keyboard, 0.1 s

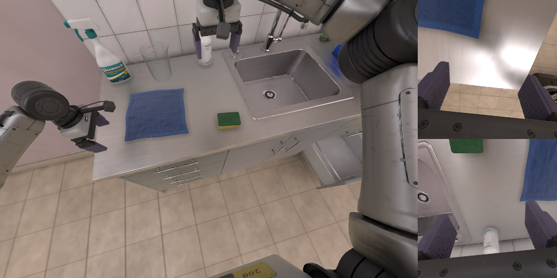R 21 253 415, 0 100 0, -97 0 -26, 94. L -368 428 223, 9 100 0, 24 -2 -97, 94. Base. Head -15 64. Camera 1445, 0 90 44, 100 0 0

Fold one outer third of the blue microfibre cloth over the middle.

L> d4 r1 w4 e2 j1
